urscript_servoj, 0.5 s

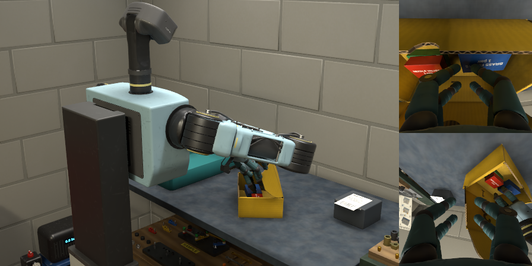R joints 70 32 -88 128 32 -108 1, 441 -98 1047, 62 -21 -76, 11 98 -18, 31, tips 19 -24 131, 19 24 131, -19 24 131, -19 -24 131. L joints 48 15 -58 72 47 -65 -92, 585 19 906, 32 -32 -89, 72 70 1, 17, tips 19 17 131, 19 -16 132, -19 -15 131, -19 16 131. Torso joints 800. Base. Camera -736 -1130 1669, 63 71 -30, 74 -67 -1
servoj([1.2215, 0.5598, -1.5351, 2.2355, 0.5663, -1.8857, 0.0091]) # right
rq_move(184) # right
set_thumb([0.019, -0.024, 0.131]) # right
set_index([0.019, 0.024, 0.131]) # right
set_middle([-0.019, 0.024, 0.131]) # right
set_ring([-0.019, -0.024, 0.131]) # right
servoj([0.8306, 0.2670, -1.0127, 1.2505, 0.8125, -1.1292, -1.6067]) # left
rq_move(217) # left
set_thumb([0.019, 0.017, 0.131]) # left
set_index([0.019, -0.016, 0.132]) # left
set_middle([-0.019, -0.015, 0.131]) # left
set_ring([-0.019, 0.016, 0.131]) # left
set_torso([0.800])
set_base([0.000, 0.000, 0.0000])

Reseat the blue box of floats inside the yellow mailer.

servoj([1.2196, 0.5667, -1.5393, 2.2230, 0.5597, -1.8670, 0.0011]) # right
rq_move(190) # right
set_thumb([0.019, -0.022, 0.130]) # right
set_index([0.019, 0.021, 0.130]) # right
set_middle([-0.019, 0.022, 0.130]) # right
set_ring([-0.019, -0.021, 0.130]) # right
servoj([0.8291, 0.2753, -1.0032, 1.2867, 0.8168, -1.1544, -1.5707]) # left
rq_move(201) # left
set_thumb([0.019, 0.023, 0.131]) # left
set_index([0.019, -0.023, 0.131]) # left
set_middle([-0.019, -0.023, 0.131]) # left
set_ring([-0.019, 0.023, 0.131]) # left
